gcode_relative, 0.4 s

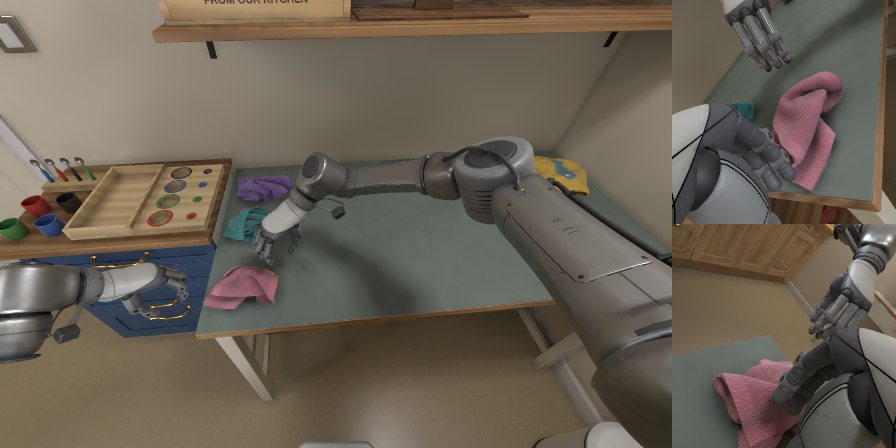R 571 140 882, 1 13 -99, -55 83 10, 41, tips 14 22 134, 25 80 136, 7 79 135, -11 80 132. L 444 379 863, 7 -7 -100, -70 71 -10, 41, tips 14 -22 134, 25 -79 136, 6 -79 136, -11 -80 132. Base. Head 0 46. Camera 136 3 1441, 69 0 -72, 0 -100 0

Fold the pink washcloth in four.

T1 G91 G1 X-14.7 Y36.7 Z-18.4 A-0.1 B2.7 C1.8 S40.8
T2 G91 G1 X0.0 Y0.3 Z-0.1 A0.0 B0.0 C0.0 S40.7
